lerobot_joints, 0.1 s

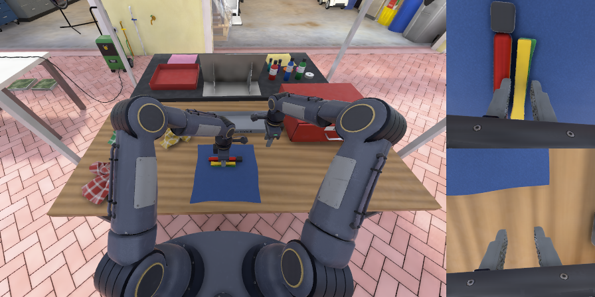R joints 6 45 12 76 -33 64 -71, 569 -216 92, 1 0 -100, 100 0 1, 35. L joints -19 55 9 86 -33 53 -42, 491 -3 35, -1 0 -100, -100 0 1, 25. Torso joints 465. Base. Head 0 52. Camera 49 -1 693, 62 0 -78, 0 -100 0
{"right_j1.pos": 5.7, "right_j2.pos": 45.2, "right_j3.pos": 12.4, "right_j4.pos": 76.3, "right_j5.pos": -32.6, "right_j6.pos": 64.0, "right_j7.pos": -71.1, "right_grip.pos": 31, "left_j1.pos": -19.0, "left_j2.pos": 55.5, "left_j3.pos": 9.1, "left_j4.pos": 85.8, "left_j5.pos": -32.7, "left_j6.pos": 53.2, "left_j7.pos": -41.9, "left_grip.pos": 23, "t1.pos": 465.4, "forward.pos": 0.0, "left.pos": 0.0, "turn_left.pos": 0.0, "pan.pos": -0.1, "tilt.pos": 51.6}

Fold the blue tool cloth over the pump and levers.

{"right_j1.pos": 5.3, "right_j2.pos": 45.7, "right_j3.pos": 12.3, "right_j4.pos": 75.8, "right_j5.pos": -32.7, "right_j6.pos": 64.1, "right_j7.pos": -70.9, "right_grip.pos": 31, "left_j1.pos": -19.1, "left_j2.pos": 54.9, "left_j3.pos": 9.2, "left_j4.pos": 85.8, "left_j5.pos": -32.6, "left_j6.pos": 53.6, "left_j7.pos": -41.9, "left_grip.pos": 30, "t1.pos": 465.5, "forward.pos": 0.0, "left.pos": 0.2, "turn_left.pos": 0.0, "pan.pos": -0.1, "tilt.pos": 51.5}
